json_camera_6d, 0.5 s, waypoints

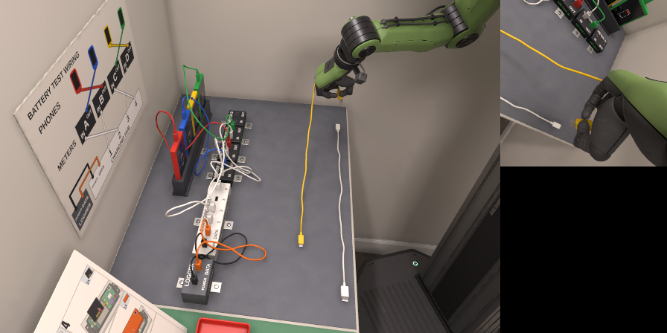R 233 -185 1084, 47 39 80, -87 3 50, 0, tips 18 36 107, 19 55 108, 7 45 64, -10 42 56. Base. Camera 824, 0 -69 -73
{"arm": {"position": [0.233, -0.185, 1.084], "rotation": [-0.170, 0.922, -0.347, -0.868, 0.027, 0.496], "gripper": 0.000, "thumb": [0.018, 0.036, 0.107], "index": [0.019, 0.055, 0.108], "middle": [0.007, 0.045, 0.064], "ring": [-0.010, 0.042, 0.056]}, "base": [0.000, 0.000, 0.000]}

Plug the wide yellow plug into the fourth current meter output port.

{"arm": {"position": [0.230, -0.184, 1.084], "rotation": [-0.168, 0.923, -0.345, -0.866, 0.029, 0.499], "gripper": 0.000, "thumb": [0.019, 0.044, 0.102], "index": [0.021, 0.046, 0.103], "middle": [0.007, 0.045, 0.063], "ring": [-0.010, 0.042, 0.056]}, "base": [0.001, 0.000, 0.111]}
